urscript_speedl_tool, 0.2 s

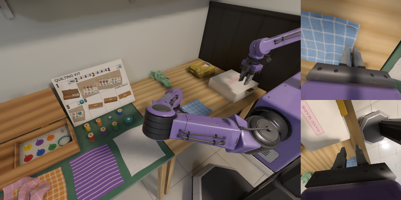R 551 524 740, 0 100 0, 36 0 -93, 30. L 121 704 582, 6 100 3, -84 7 -54, 11. Base. Camera 717, -1 67 74, 100 2 0

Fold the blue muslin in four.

speedl(in_tool([0.000, 0.000, 0.000, 0.00, 0.00, 0.00]), a=5) # right
rq_move(174) # right
speedl(in_tool([0.000, 0.000, 0.000, 0.00, 0.00, 0.00]), a=5) # left
rq_move(234) # left
set_base([0.000, 0.000, 0.00])
